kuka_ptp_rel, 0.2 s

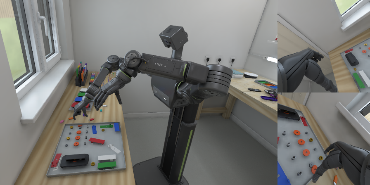R joints 95 43 -120 93 -125 38 -118, 603 -197 891, 0 0 -100, 98 19 0, 47, tips 12 -3 103, 13 77 103, 5 37 62, -8 34 55, -18 33 50. L joints 142 49 -122 107 93 -68 54, 528 212 1198, 0 0 -100, -100 0 0, 81, tips 13 10 103, 18 -89 104, 3 -90 105, -11 -90 102, -24 -88 86. Torso joints 732. Base. Camera 692 779 1525, -42 -81 -42, -90 43 8

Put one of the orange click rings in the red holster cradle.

R: PTP_REL {A1 -3.14, A2 -0.50, A3 0.67, A4 -1.47, A5 -4.47, A6 1.98, A7 6.62}
R: GRIP(33.0)
R: SET_thumb({thumb_x 0.0, thumb_y 1.3, thumb_z -1.9})
R: SET_index({index_x 0.0, index_y -7.7, index_z -6.5})
L: PTP_REL {A1 -0.04, A2 -0.02, A3 -0.01, A4 -0.06, A5 0.00, A6 0.03, A7 -0.04}
